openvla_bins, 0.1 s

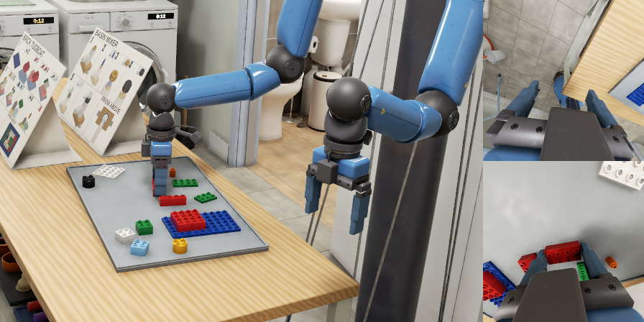R -204 58 1892, -7 93 37, -16 -38 91, 67. L 168 100 1383, -7 92 38, -70 -31 65, 94. Base. Camera 808, 7 -92 -38

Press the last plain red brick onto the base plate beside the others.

128 128 128 128 128 128 140 128 128 128 128 128 128 255 128 128 128
